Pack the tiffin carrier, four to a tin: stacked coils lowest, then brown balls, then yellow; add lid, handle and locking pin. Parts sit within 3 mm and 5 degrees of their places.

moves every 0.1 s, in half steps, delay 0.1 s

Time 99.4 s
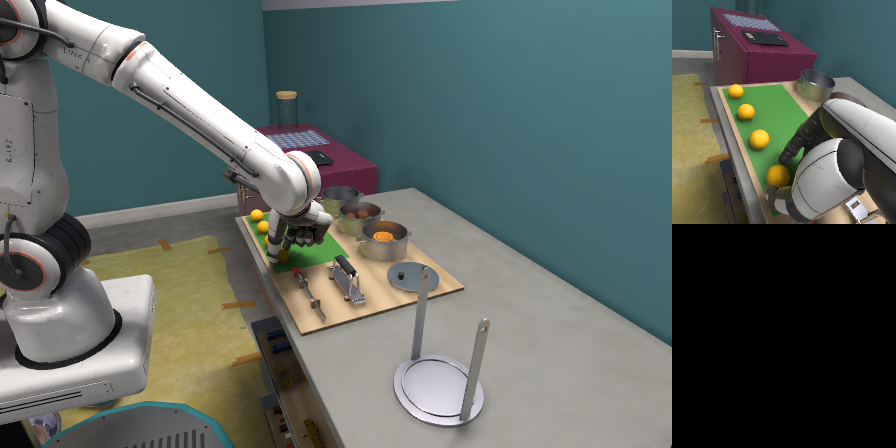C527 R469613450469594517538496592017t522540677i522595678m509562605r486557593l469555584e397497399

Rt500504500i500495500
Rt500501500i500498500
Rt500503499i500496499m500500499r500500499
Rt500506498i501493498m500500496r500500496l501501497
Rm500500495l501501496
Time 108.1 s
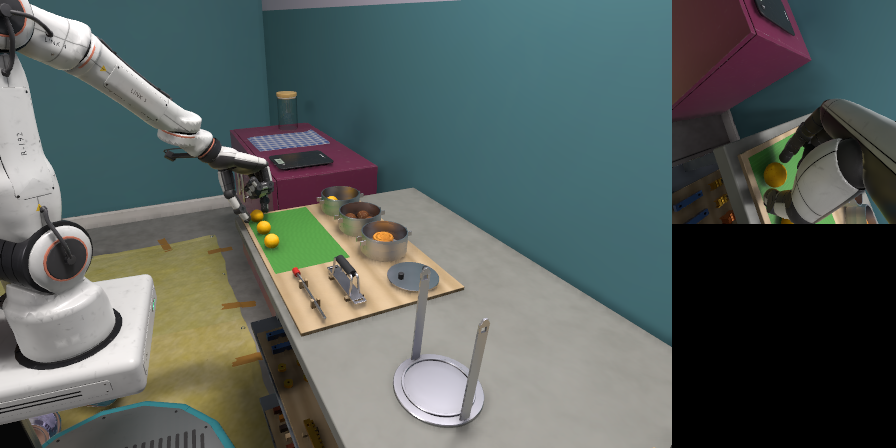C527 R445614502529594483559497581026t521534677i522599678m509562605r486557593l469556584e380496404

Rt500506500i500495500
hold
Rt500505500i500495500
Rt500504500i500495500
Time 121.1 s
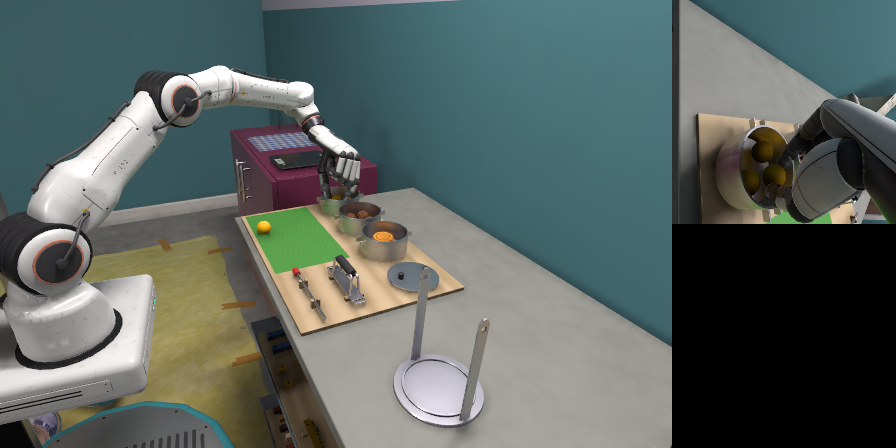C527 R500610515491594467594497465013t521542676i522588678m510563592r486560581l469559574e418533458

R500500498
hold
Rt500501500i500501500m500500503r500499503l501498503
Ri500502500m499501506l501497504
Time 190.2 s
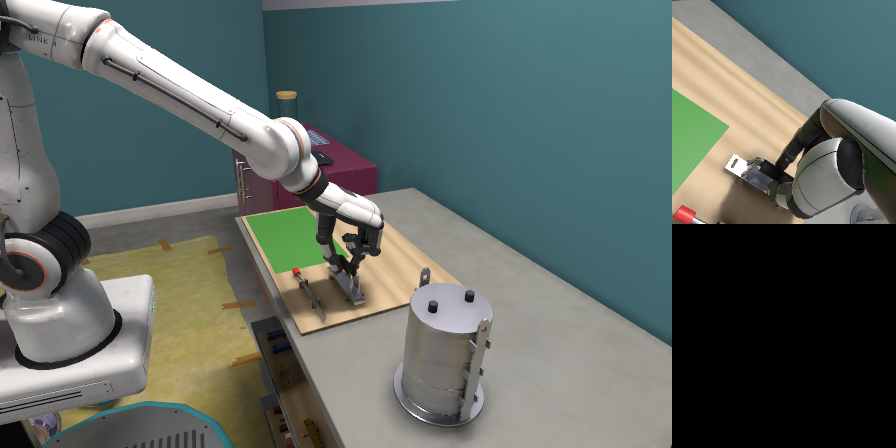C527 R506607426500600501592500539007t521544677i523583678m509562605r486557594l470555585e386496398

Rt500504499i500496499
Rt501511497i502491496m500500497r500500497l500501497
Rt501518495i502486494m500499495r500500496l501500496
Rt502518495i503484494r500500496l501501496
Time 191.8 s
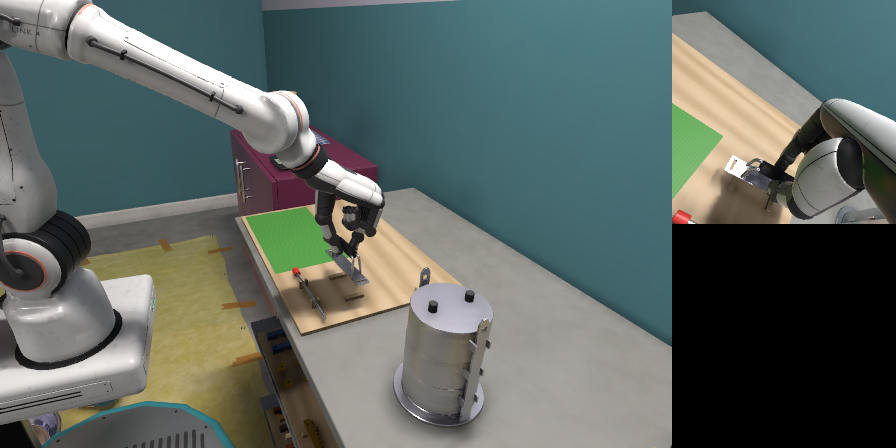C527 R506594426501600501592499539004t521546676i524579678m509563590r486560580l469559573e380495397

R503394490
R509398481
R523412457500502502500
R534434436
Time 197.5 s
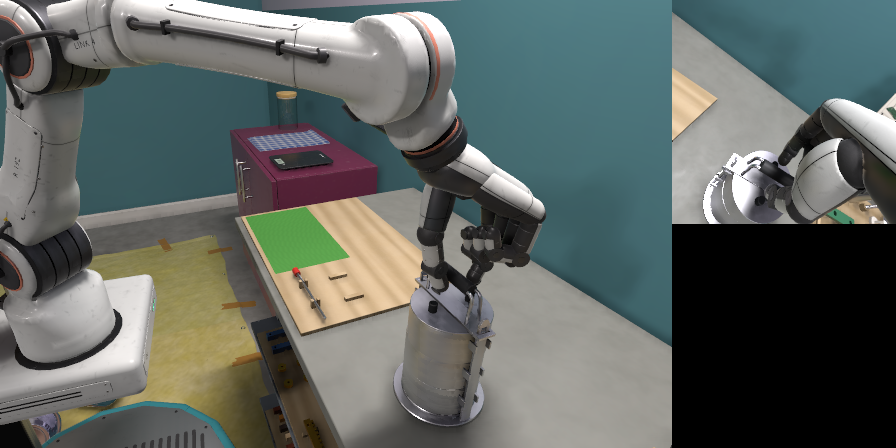C527 R540572364498600499592502538017t522540676i522594678m509562602r486558591l469556583e416505383

Rm500500503r500500502l501500502
R498492500m500500503
R498476500
R491460509t499494500i499506500
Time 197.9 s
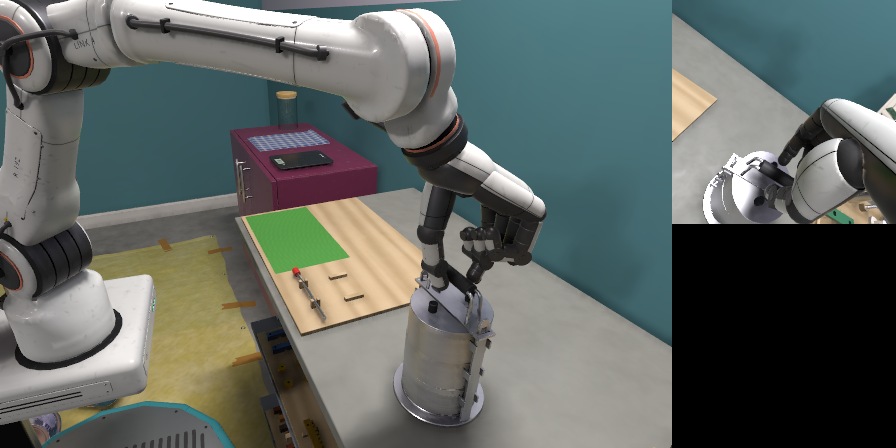C527 R540571364498600499592502538017t522540676i522594678m509562605r486558593l470556585e416505383

R478452527
R461466548
R444494565
R435518576502500500500
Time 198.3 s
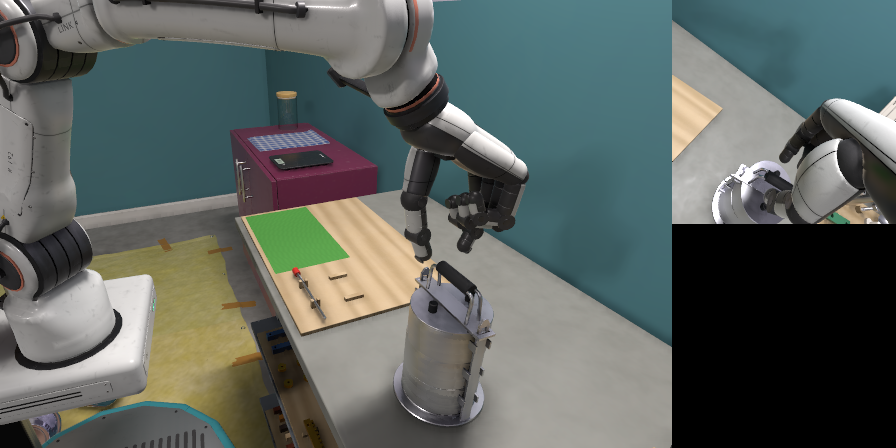C527 R534563371498600499592502538025t521534676i521599678m509562606r486558593l470556585e410502386

R435526578
R435532578502498500500
R435534576
R435540576
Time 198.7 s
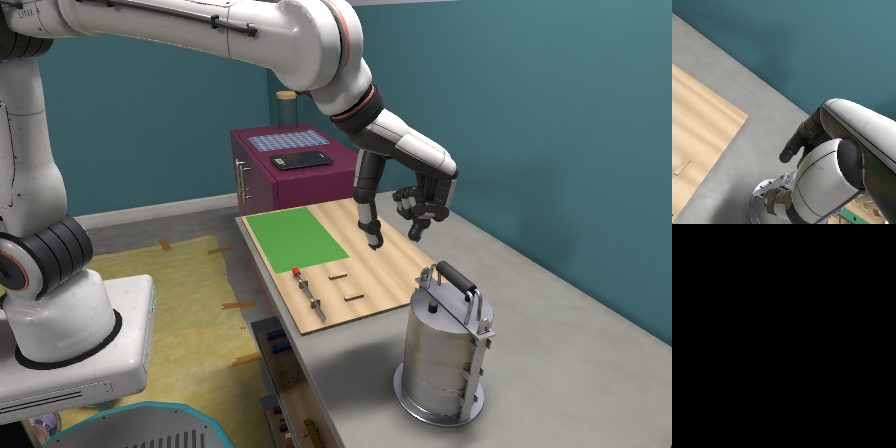C527 R520569387499600499592501538026t521534676i521599678m509562606r486558593l470556585e394497393

R437544574
R439546572
R439546572502498500500
R439548572
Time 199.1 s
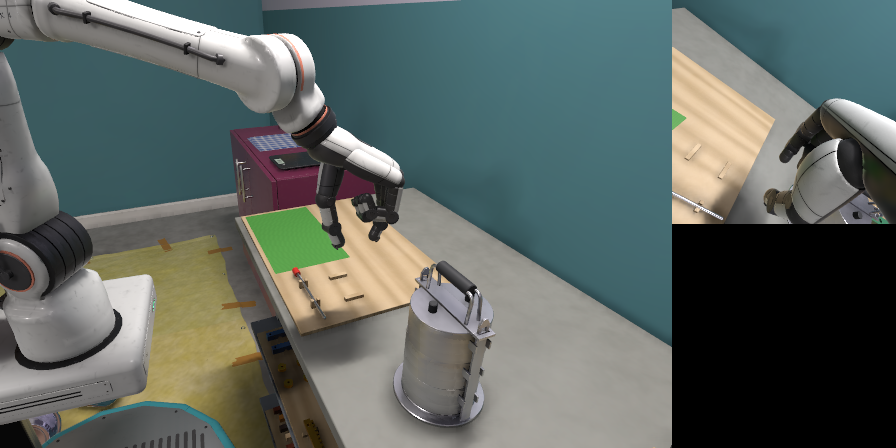C527 R507578403499600499592501538026t521534676i521599678m509562606r486558593l470556585e380495397

R439548572
R440548570502500500500
R439548572
R441548573
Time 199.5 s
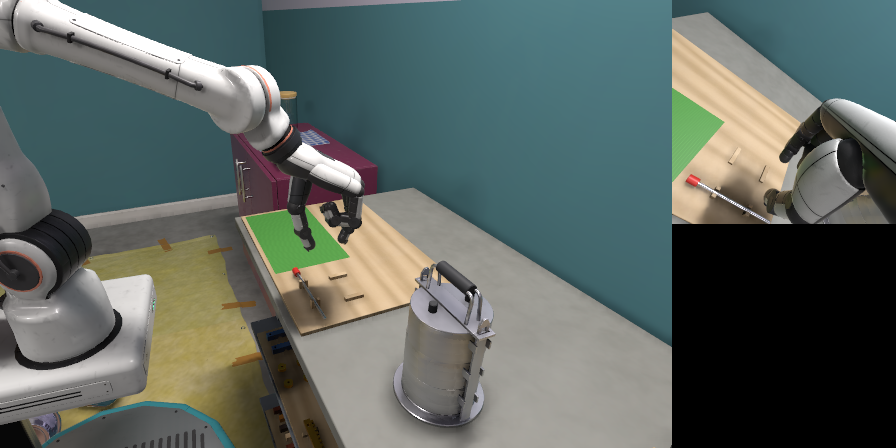C527 R494589418499600500592501539026t521534676i521599678m509562606r486558593l470556585e368496396

R439548572502498500500
R446554563
R457562551
R472562534502500500500
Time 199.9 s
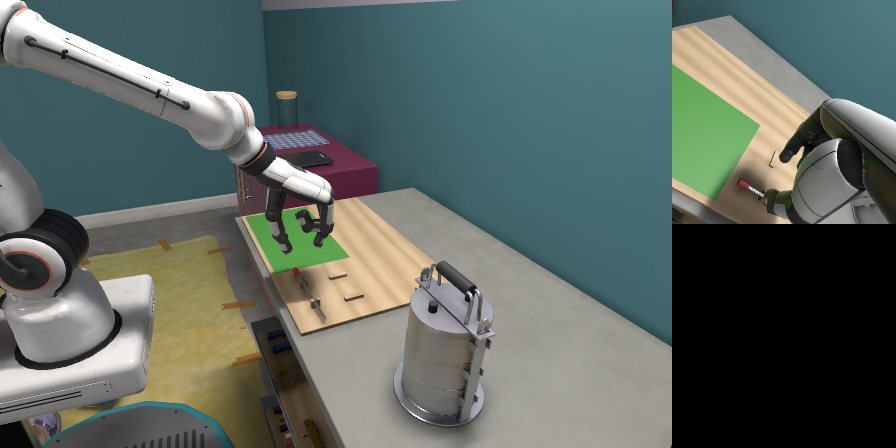C527 R482600433500600500592501539026t521534676i521599678m509562606r486558593l470556585e361497393

R485550517
R496532506
hold
R500504500
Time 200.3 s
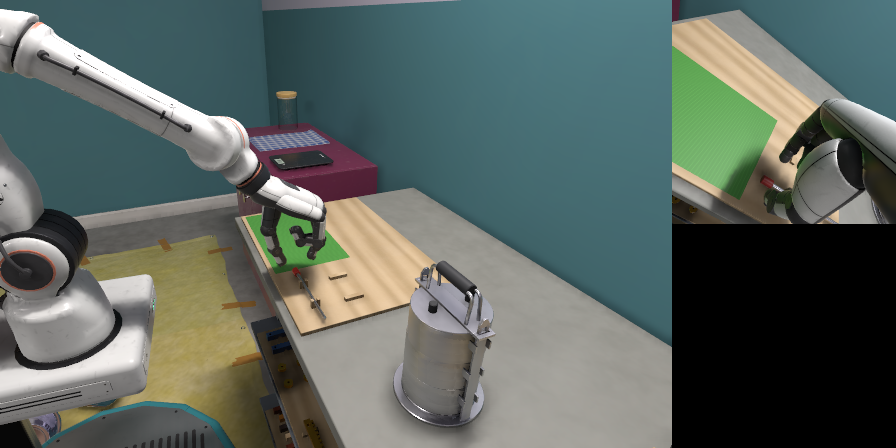C527 R479609436500600500592500539026t521534676i521599678m509562606r486558593l470556585e363497392

hold
hold
R500514498
R500528498
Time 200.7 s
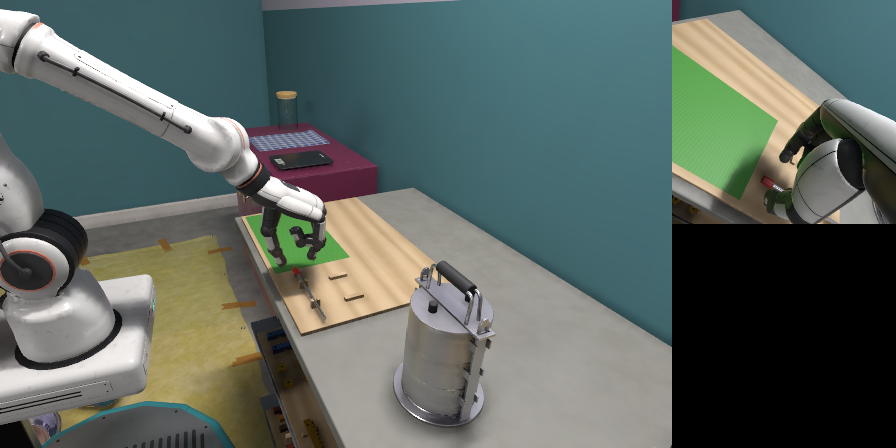C527 R479609436500600500592500539026t521534676i521599678m509562606r486558593l470556585e363497392

R498536500
R500532500
R500528500
R498522500
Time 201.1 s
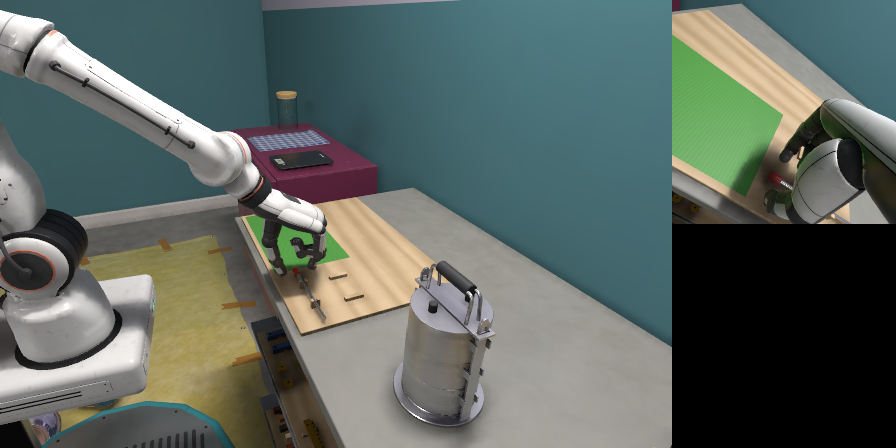C527 R479616436499600500592500539026t521534676i521599678m509562606r486558593l470556585e367496394

R498512500
hold
Ri500501500
Rt500503500i500498500
Rt500505500i500496500
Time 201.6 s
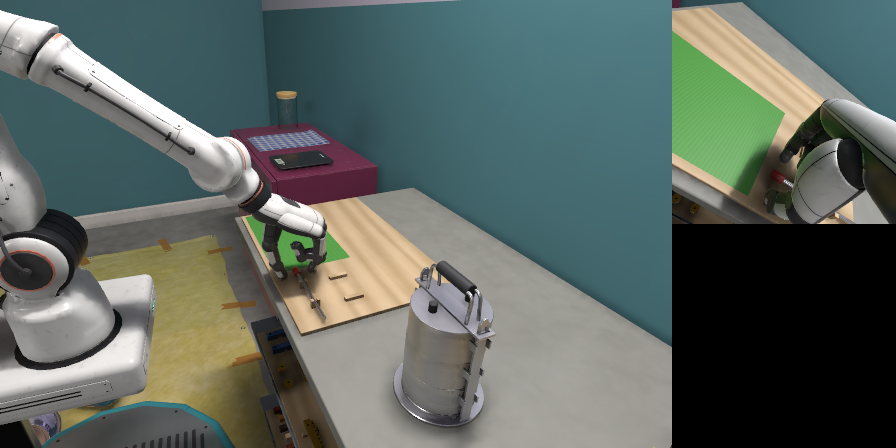C527 R479617436500600500592500539026t521534676i521599678m509562606r486558593l470556585e368496394

hold
Rt500504500i500495500
Rt500503500i500494500
Ri500494500
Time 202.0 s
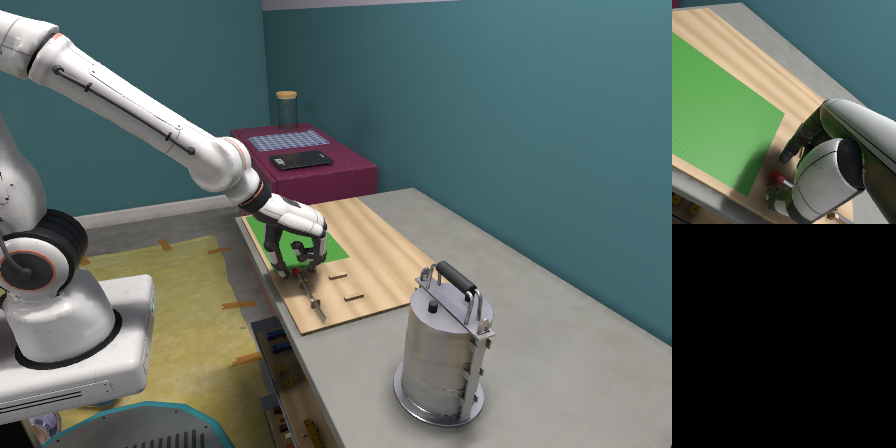C527 R479617436500600501592499539019t521539676i521597678m509562606r486558593l470556585e368496394

Rt500503500i500493499
Rt500503500i500492499
Rt500503500
Rt500503500i501495500
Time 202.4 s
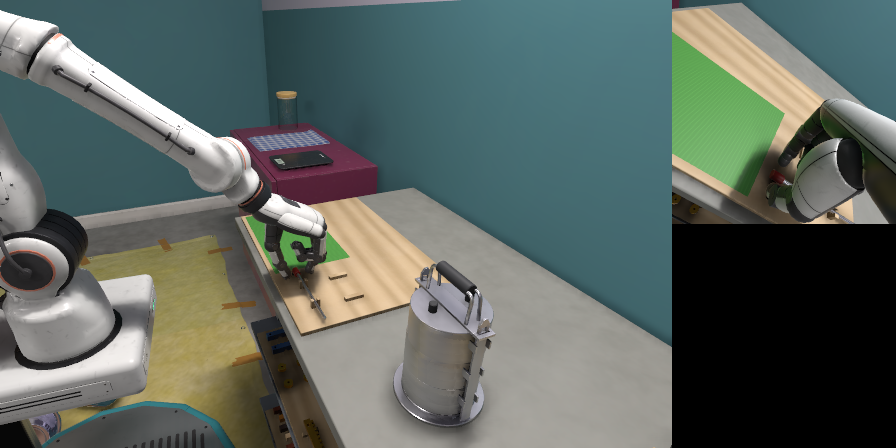C527 R479617436500600501592499539013t521542676i521591678m509562606r486558593l470556585e368496394

Rt500503500i501495500
Rt500504500i501494500
Rt500504500i501493499
R496508500t500504500i501493499
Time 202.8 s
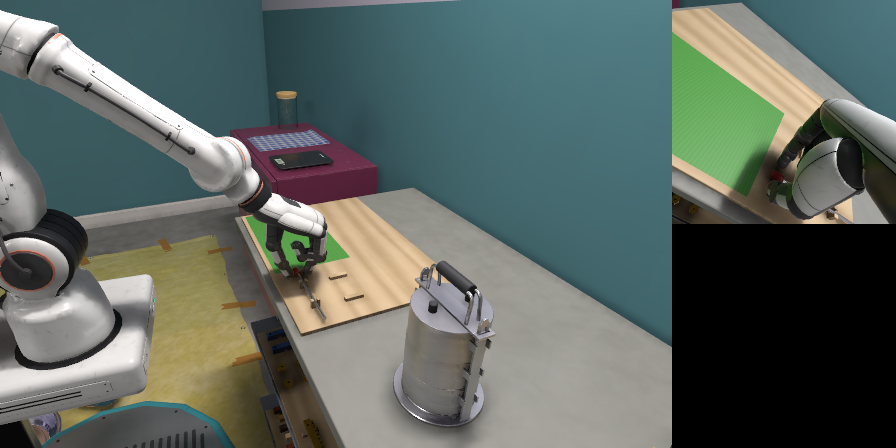C527 R480617436500600501592499539007t522546676i522587679m509562606r486558593l470556585e368496394

Rt500504500i501494500
Rt500504500i500496500
Rt500499500i500495500
Rt500499500i500494500
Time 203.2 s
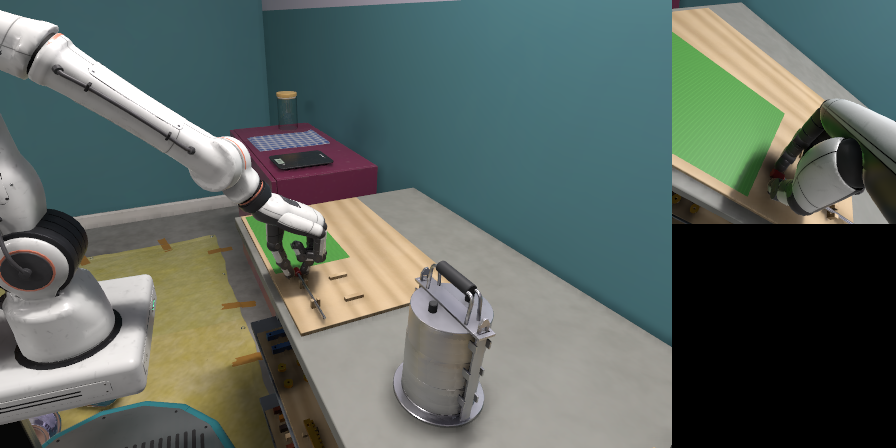C527 R479617436500600501592500539002t521549677i523582679m509562606r486558593l470556585e368496394

Rt500502499i500498499
Rt501510498i501494497m500500498r500500499l500500498
Rt501515496i502489495m500499495r500500496l500500496
Rt502517495i503485494l501500496
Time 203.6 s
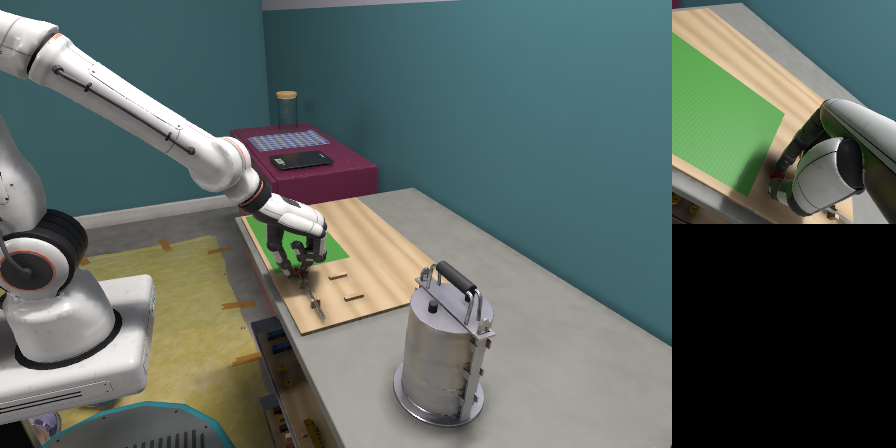C527 R479617436500600501592499539001t521549677i523580678m509562604r486558593l470556584e368496394

Rm500500495r500500496l501501496
Ri502486495m500500495r500500496l501501496
Rr500500496
Rm500500496r500501496l500501497
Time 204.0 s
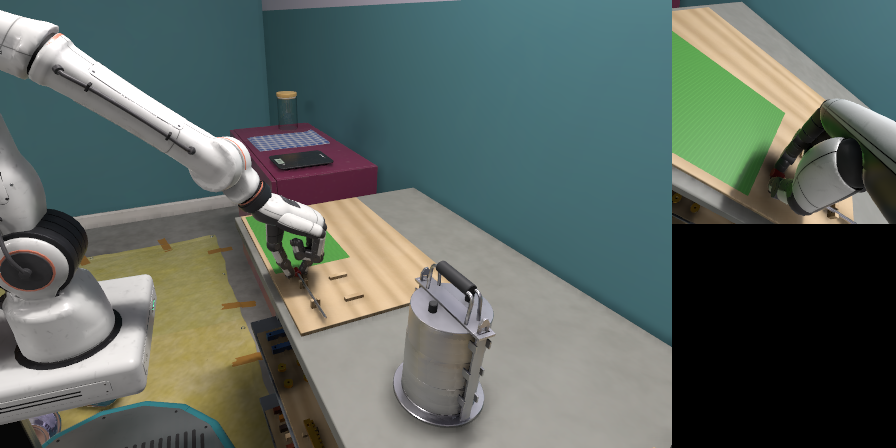C527 R479617436500600500592500539000t521550676i523579678m509562598r486557587l470557578e368496394

Rm500500496r500501496l500501497
R498504500
R498490500m500500496r499501496l500501497
R500470500
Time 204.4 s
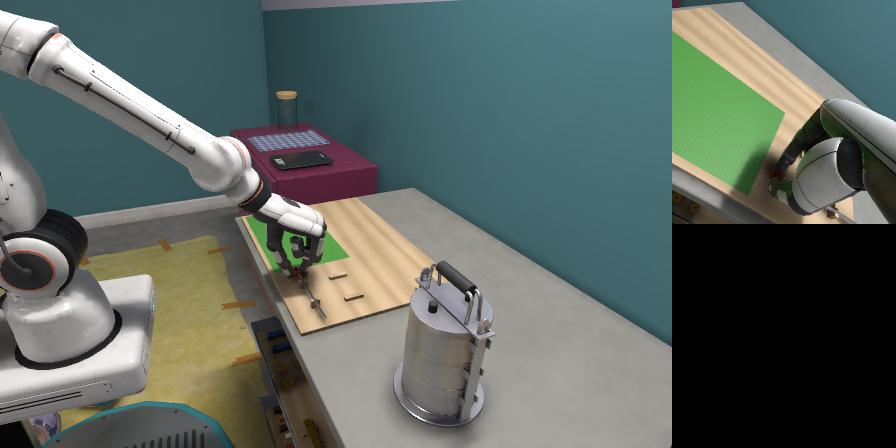C527 R479617436500600500592500539000t521550676i523579678m509562594r486558583l470558575e368496394

R504442498m500501497r499502498l500501498
R508426496
R520420493m500502498r500502499
R537424488498500500500
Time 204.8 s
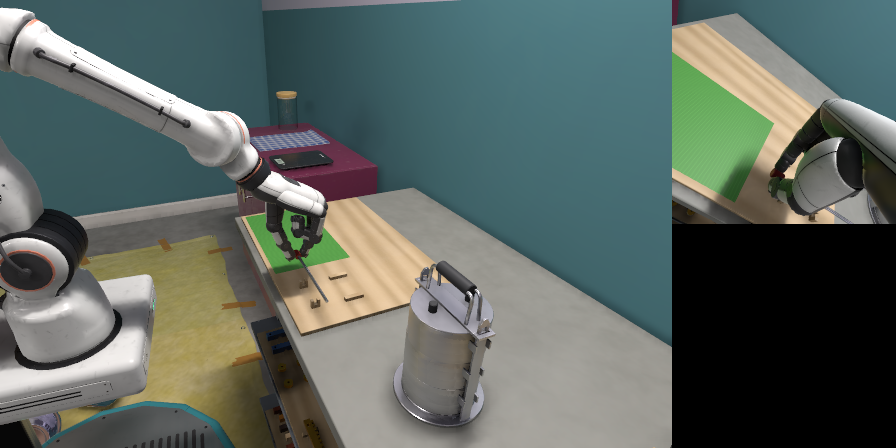C527 R480604436500600501592500539000t521550676i523579678m509563590r486560580l469559573e362497392

R559436482
R578446475496502500500
R588456473
R588460473496502498500
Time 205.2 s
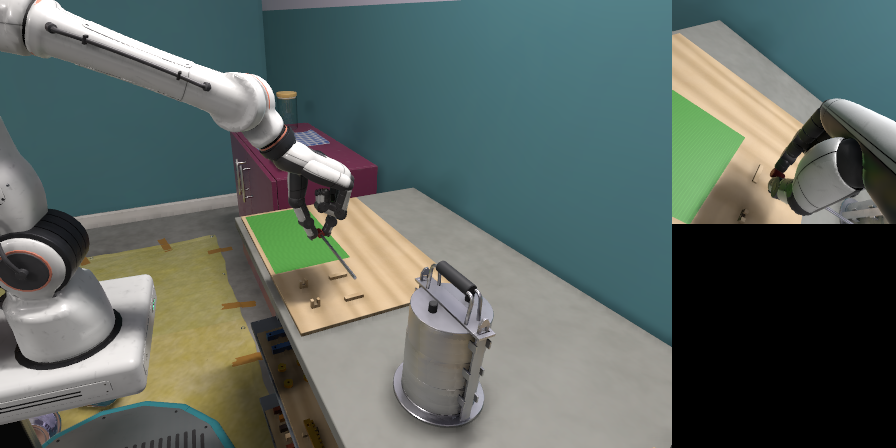C527 R494590431500600499592500538000t521550676i523579678m509564589r486561580l469559572e367496394

R584462473496504496500
R576466475496502496500
R557474481
R537484488498502498500
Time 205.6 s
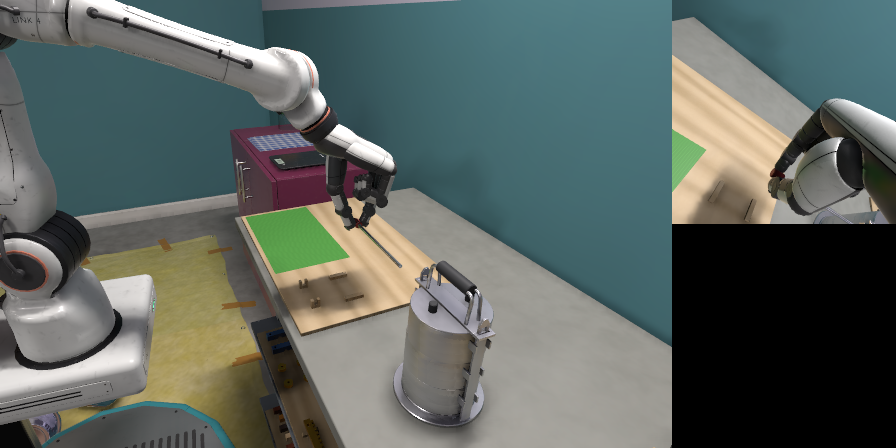C527 R512582426501600497593500537000t521550676i523579678m509564589r486561580l469559572e381495397

R516492493
hold
hold
hold
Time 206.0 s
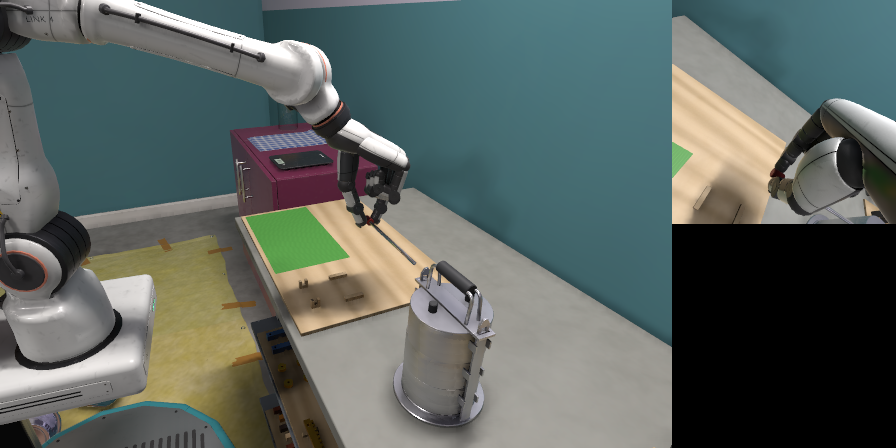C527 R515580425501600496593500536000t521550676i523579678m509564589r486561580l469559572e385496398

hold
R499500488500498498500
R500500474
R500500468500498500500
